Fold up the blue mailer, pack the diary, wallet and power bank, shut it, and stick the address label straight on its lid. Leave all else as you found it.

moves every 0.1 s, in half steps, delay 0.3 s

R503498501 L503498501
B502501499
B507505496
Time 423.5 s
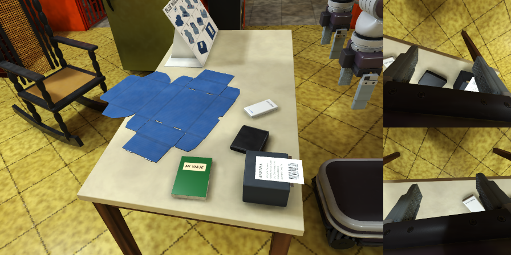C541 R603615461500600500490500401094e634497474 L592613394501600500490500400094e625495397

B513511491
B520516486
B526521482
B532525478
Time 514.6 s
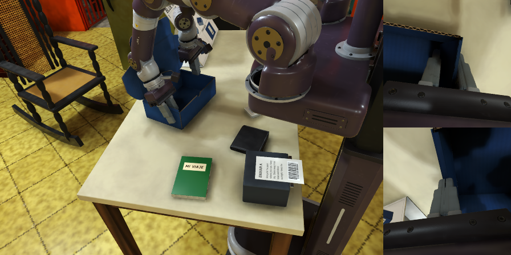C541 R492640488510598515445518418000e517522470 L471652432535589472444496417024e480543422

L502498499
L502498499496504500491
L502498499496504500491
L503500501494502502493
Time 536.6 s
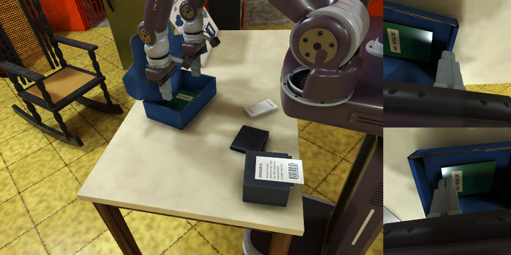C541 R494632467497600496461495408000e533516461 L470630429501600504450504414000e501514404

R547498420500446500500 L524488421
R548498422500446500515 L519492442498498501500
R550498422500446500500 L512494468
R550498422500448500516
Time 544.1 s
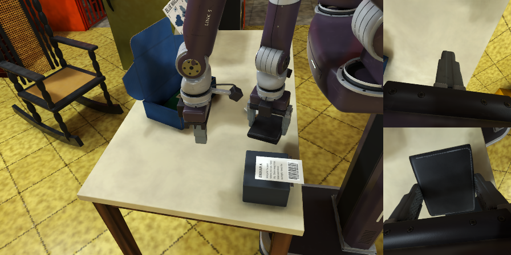C541 R541636402505600508587500451087e557512417 L495626377500600500479500402000e524505374

R423496574503502501500
R424498576
R425498573501504502500
R425498573
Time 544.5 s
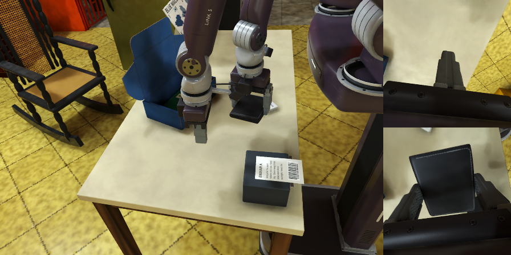C541 R527629415506599508586499450087e549511429 L495626377500600500479500402000e524505374

R423498574
R423498574
R423498574503502501500
R425498573
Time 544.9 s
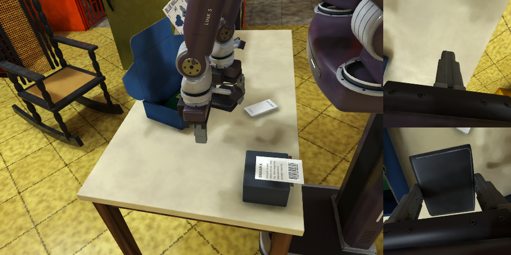C541 R510629431506600508585499448087e541514440 L495626377500600500479500402000e524505374

R422498572501502504500
R423498574
R425502573501502502500
R431518566
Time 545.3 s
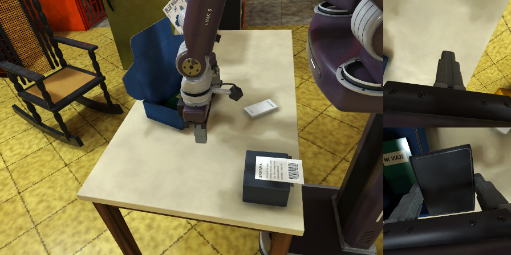C541 R494629446507599508585499447087e534520450 L495626377500600500479500402000e524505374

R442542556
R466572534
R488590513
R499582503
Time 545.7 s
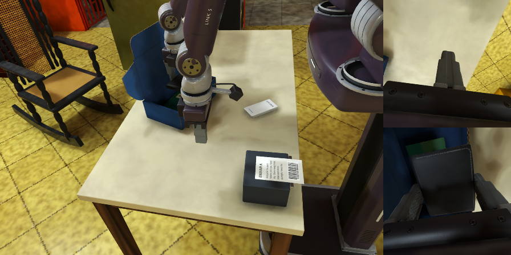C541 R478632461507599508584499446087e527533458 L495626377500600500479500402000e525505374

R503560501
R503540501
R501526502
R502514499
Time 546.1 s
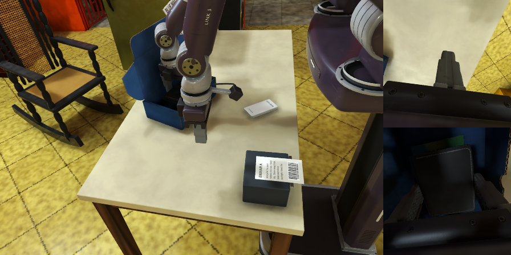C541 R475649464506599509584499446087e524547459 L495626377500600500479500402000e525505374

hold
hold
hold
hold
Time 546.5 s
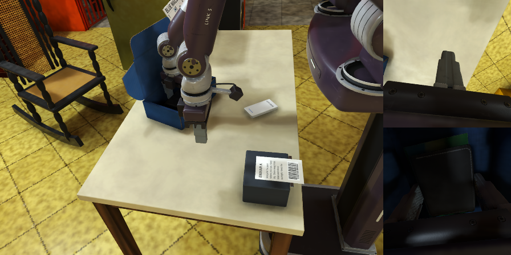C541 R475653464505599509584500446087e524550459 L495626377500600500479500402000e525505374

hold
L502498499
hold
hold
hold
R503502501500500500510
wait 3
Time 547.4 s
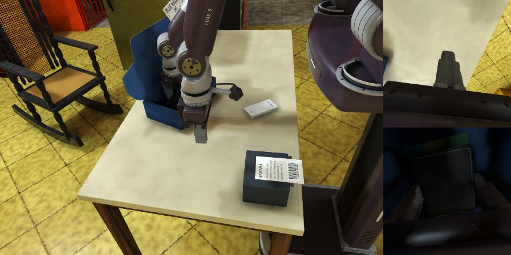C541 R475654464506599509584500446094e524551459 L495626377500600500479500402000e524505374

R504484500 L502498499
R502460499
R502434499 L510500509
R506416498 L522506526
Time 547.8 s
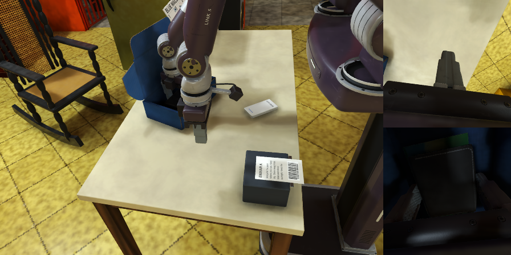C541 R475653464505599509584500446094e524550459 L495626377500600500479500402000e525505374

R515410505 L536514546500496500500
R525414516 L550520567500488500500
R544430531497498499500 L559524578501482502510
R561452543496494500500 L562526581503478501506
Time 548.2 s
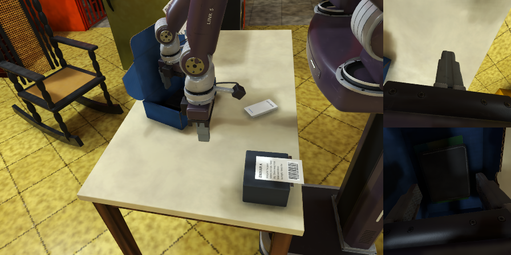C541 R476637464505600509584501446094e527535459 L499628382500600500480500402000e525506378

R575470551492488501500 L564528581502476499513
R579476552487482505500 L564526581502476499500
R582478548483478506477 L565526582502476499536
R583478546482476504500 L564528581502476499500
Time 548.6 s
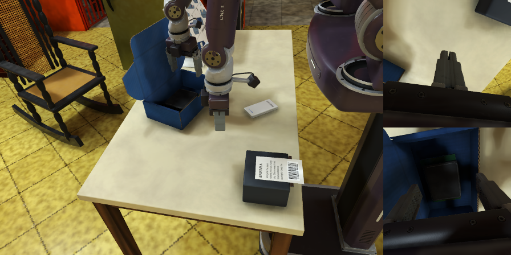C541 R487626472503600505587500450094e534519465 L511634398500600499496499400002e528509392

R585478545482474504465 L564528581502476499518
R585478545483476506500e526478531 L562526581500476500500e547528570
R574480538485478506490 L562524581500476500517e555528567
R558484530487482505500e520488525 L561524582501476502500e559528561
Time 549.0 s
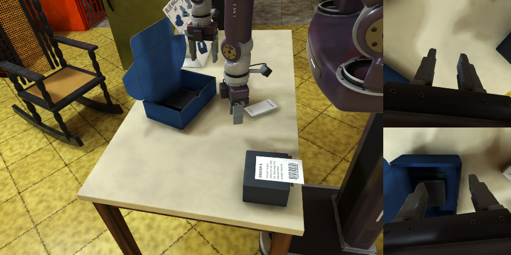C541 R505621482498600493594499466051e545507476 L525640415500600500514500401056e533514409

R539490518492490501500 L562526581501476502513e557530562
R517494506496496500500e504496511 L562526581503478501500e559530555
Re500500504 L556524571502484499500
L544518554502492499500
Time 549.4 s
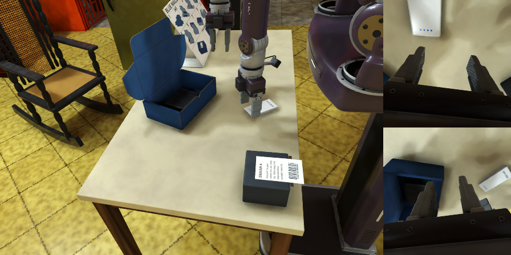C541 R517618489496599483598501478041e552502484 L538646433500600499531499405086e545520422

L530510534
hold
L504500500
hold
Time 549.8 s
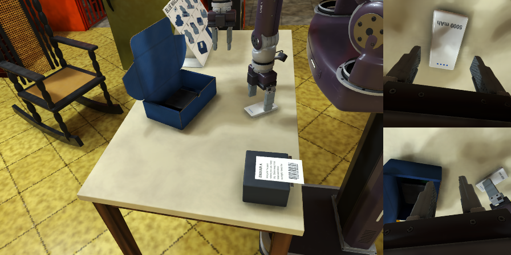C541 R517618489496598482598500479041e552502484 L547651445499600499538499408086e554525430

hold
hold
hold
R503498497
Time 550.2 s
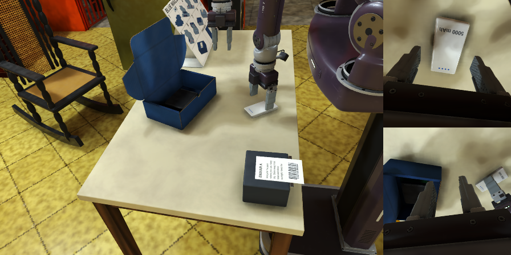C541 R517618489496598483598500479041e552502484 L547651445500600500538500408086e554525430

R502498495
hold
hold
hold
L500516496
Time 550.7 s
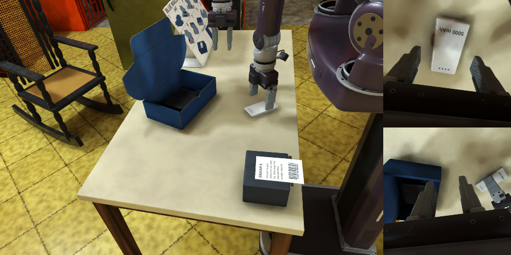C541 R518618489496598483598500479041e552502484 L547651445500600500538500408086e554525430

L500532496500500500486
L499536498
L499534498
L501520497
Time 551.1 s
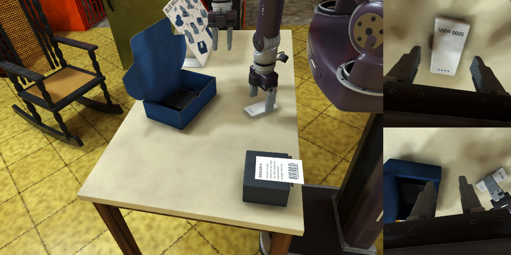C541 R518618489496598483598500479041e552502484 L547654445500600500538500408084e554529431

hold
L502498499
L502498499502500499460
L501500497502500499460
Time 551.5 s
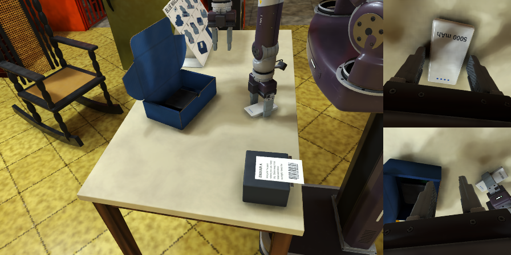C541 R518618489496598483598500479041e552502484 L547659445500600500538500408072e553533433

L501498497500500500460
L501500497500500500490
L501500497500500500490
L501498497500500500490
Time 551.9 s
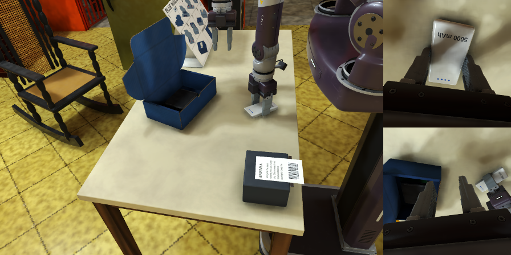C541 R518618489496598483598500479041e552502484 L547659445500600500538500408055e553533433

hold
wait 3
L496482495
L490464491501502502500
L480446480501516502500
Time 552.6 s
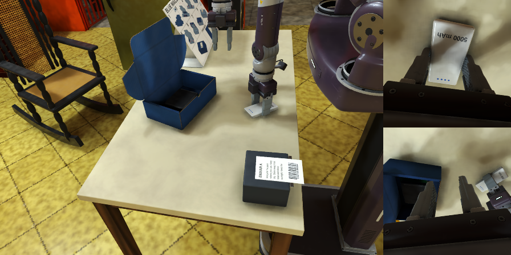C541 R518618489496598483598500479041e552502484 L547659445500600500538500408055e553533433

L469436469500532500500
L457436460498538501500
L452442456498538501500
L448446453498538501500
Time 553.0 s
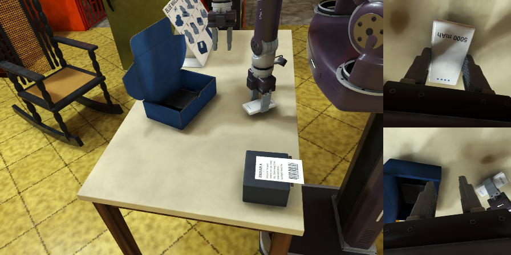C541 R518618489496598482598500479041e552502484 L544651442500600501530501405055e550523427

L448446453498540501500
L448448453498540501500
L449450455498536501500
L458458462498524501500
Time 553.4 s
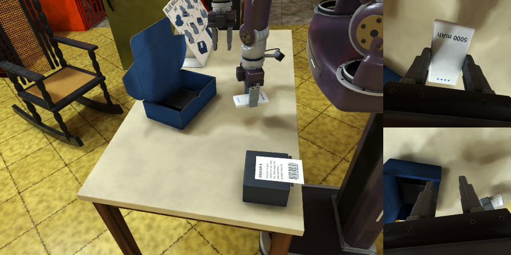C541 R518618489496598482598500479041e552502484 L533638433500600501502501400055e544512416

L470470471498512501500
L484484485
hold
hold
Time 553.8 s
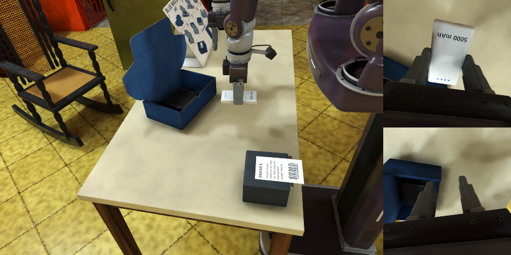C541 R518618489496598483598500479041e552502484 L523629425500600501480501402055e541506407

hold
B503501496
B510505484
B521510467
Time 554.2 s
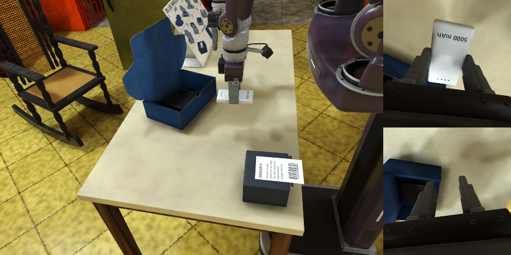C541 R518618489496598483598500479041e552502484 L522628424500600500479500402055e541505406

L497500497 B531515452
B538518441
B542520434
B543520433
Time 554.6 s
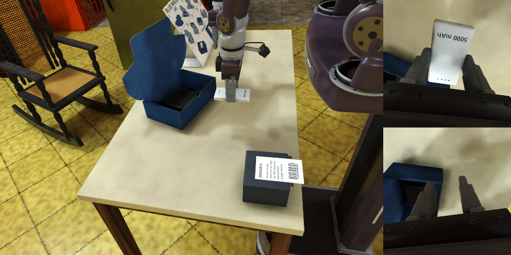C541 R517618493495598483596501472041e550502487 L517627428500600500473500404055e532505410

B540518437
B535515446
B526512460
B514507477
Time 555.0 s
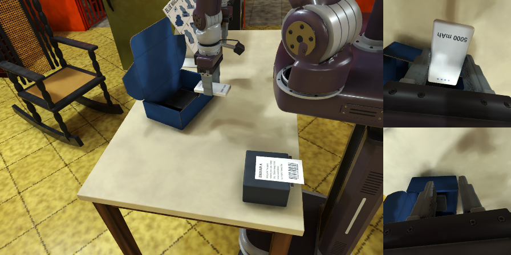C541 R514618505492598484589500454041e546502493 L501628441500600500455500411055e514505421

hold
hold
hold
hold
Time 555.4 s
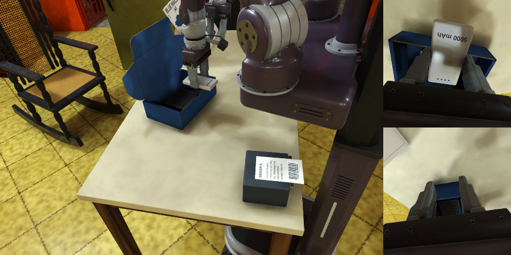C541 R514619512491598485584500445041e545502495 L495628450501600500446500416055e508505427

hold
hold
hold
hold
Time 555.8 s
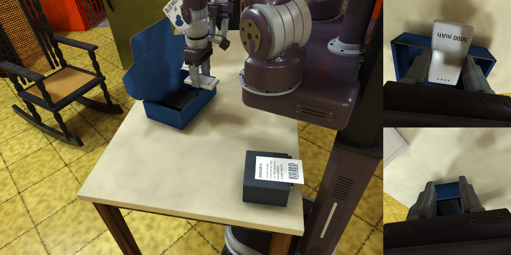C541 R515618512490598485584500446041e545502496 L496628450500600500446500416055e508506427

hold
hold
L482500509
L463502520
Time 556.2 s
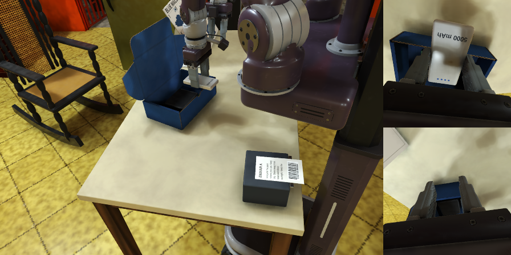C541 R515618512490598485584500446041e545502496 L496628450500600500446500416055e508505427

L442502534
L429504544
L426516547501502502500
L433532542
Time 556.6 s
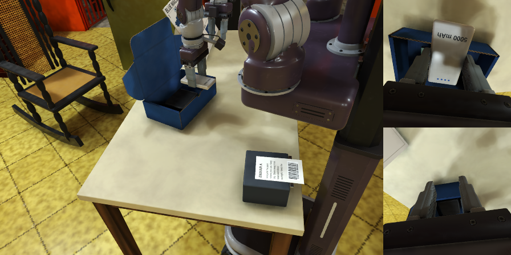C541 R515618512490598485584500446041e545502496 L490628453501600500446500416055e504508428

L455558528
L479576512
L494570502
L501552497
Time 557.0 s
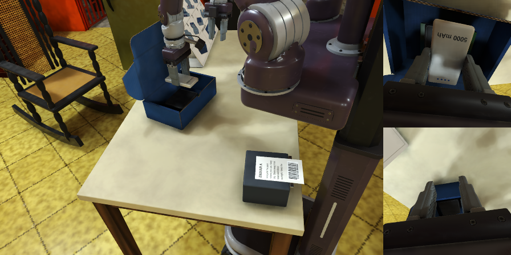C541 R515618512490598485584500446041e545502495 L475634463501600499445500416055e495520433

L503536497
L501524497
L501512497
hold
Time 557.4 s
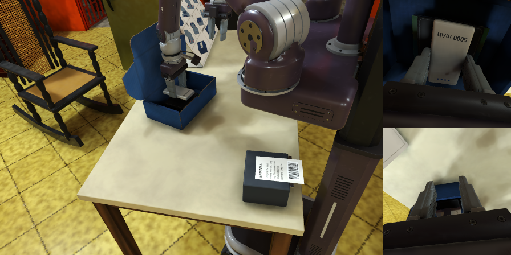C541 R515618512490598485584500446041e545502495 L474648464500600499445500416055e493530436

hold
R481494501 L501500497501502502521
R456490503 L501496497
R432488506495500504500 L499476498
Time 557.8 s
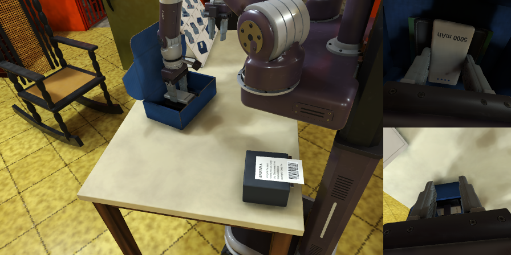C541 R515618512490598485584500446041e545502496 L474650464501600500445500416055e493531437

R414484509488502509500 L499454496
R408482511485502510500 L492456484
R410482510485502512500 L483470466
R424484507489500511500 L470470447
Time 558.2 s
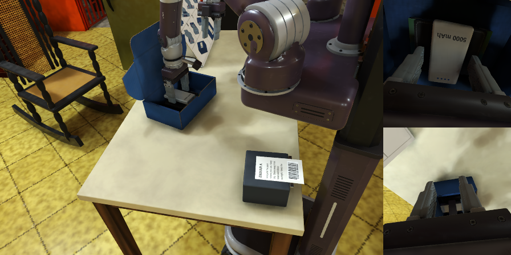C541 R504617514489598482584500446041e540505496 L474647464500600500444500417076e493527435

R444488504494500507500 L460464434500504500500
R470492500 L457462426505526502500
L457462424511552502490
L457460424514568503500
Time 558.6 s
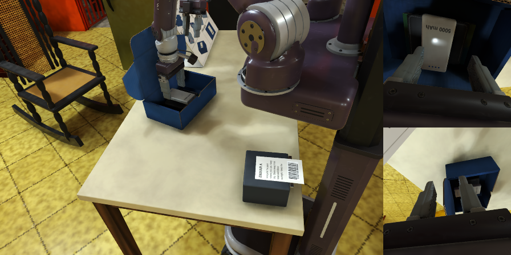C541 R486613516483595473584499445041e534512498 L469640456500600501444500417076e490520428

L457460424515574505489
L455460425515574505500
L455462425515574505491
L456462427515574505500
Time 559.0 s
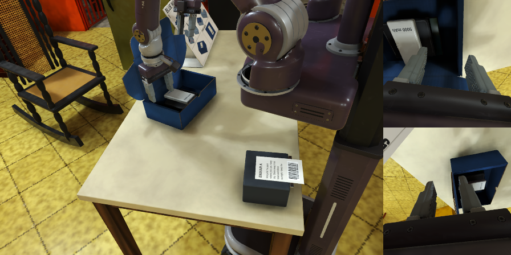C541 R484613516482595473583500445041e534513498 L460631440500599510416506446057e484511412

L453460432515574505492
L443458457515574505500
L436460490514572503500
L438468528514564503500
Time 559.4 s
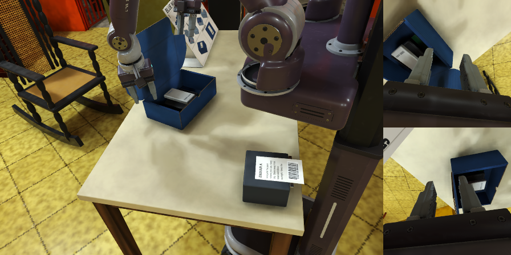C541 R484613516482595473583500445041e534513498 L450623425506597521400506499040e481508396

L443476553511554502500
L459482556507530502500
L473488542503510501500
L487492522
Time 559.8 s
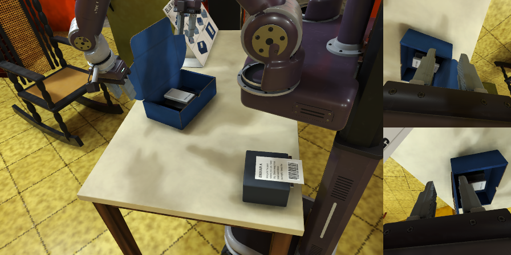C541 R484613516482595473583500445041e534513498 L436616425516595527412502548040e474514396

hold
hold
hold
hold
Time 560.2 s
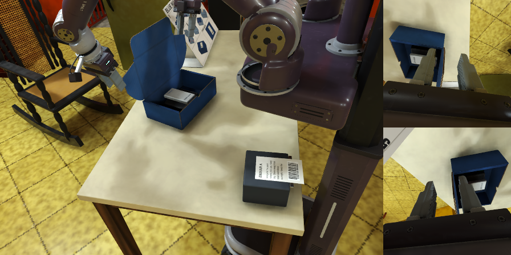C541 R484613516482595473583500445041e534512498 L431614433519595527417501556040e472516398

hold
L503498501
R503498501
L504498500
hold
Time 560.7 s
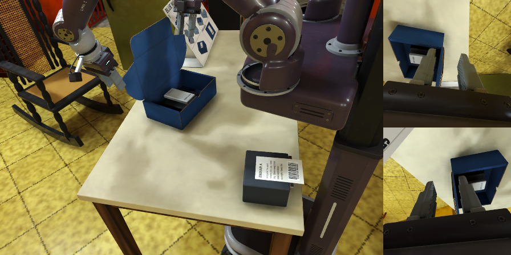C541 R484613516482595473583500445041e534513498 L431614433518594527417500555040e472516398

L502498499
hold
R500500487500500500497 L514500508501500502497
R497504465500500500496 L534504523501500502496
R492506450500500500497 L545504534500500500497
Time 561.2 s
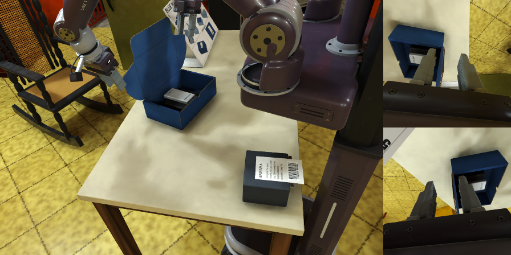C541 R484613517482595473583500445041e534513499 L431614433518594527417500555040e472516398

R484504451 L540502538500500500500
R482502464500502500497 L526502531500498500497
R490500480500506500500 L514500516500494500500
R500500489500516500497 L510498503500486500497
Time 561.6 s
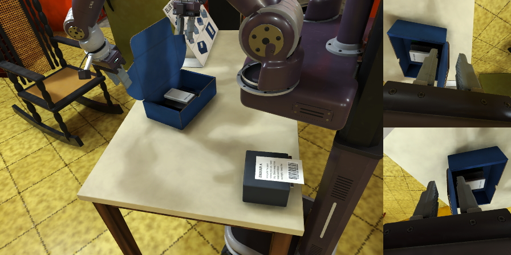C541 R482614509482595473583500445034e532511494 L438615438518595527417500555034e476514402

R510498492500528500500 L511498496502474499500
R513496489500538500497 L516498492502460499497
R514496486500548500500 L518496491500450500500
R513498484501554502497 L521498494500446500497
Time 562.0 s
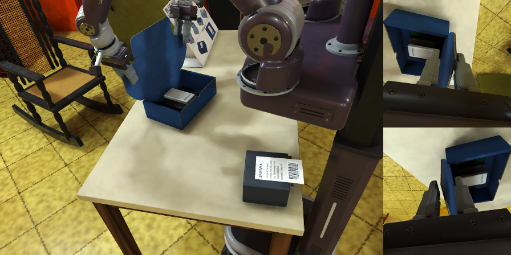C541 R480615505480595475578500438028e532510492 L440615442515595528413500549028e478512403

R513498482500558500500 L522498496500442500500
R512498481500560500497 L523498498500440500497
R509498479500560500500 L523498500500440500500
R508498480500558500497 L524500502502442499497
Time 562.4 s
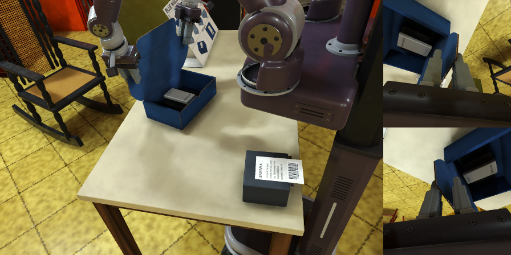C541 R482614502472595484550500414022e535505487 L444615441504595532401500513022e484507401

R505498479500558500500 L524500506502444499500
R502498478496550501497 L522500507504452494497
R500498478487538505500 L522500507508462488500
R500500478479530508497 L521500505515470484497
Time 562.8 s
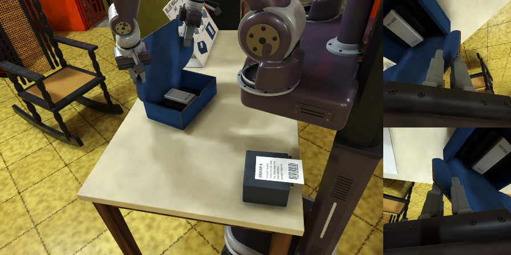C541 R484615498468595497508500400018e535501481 L448615441489594531405500468017e490503403

R501500480478526510500 L520500508520474484500
R501500480477526513500 L517500506520474486500
R501500480478526515500e515510501 L517500506522474485500e503510486
R500500483478526517500 L515500507524476485500
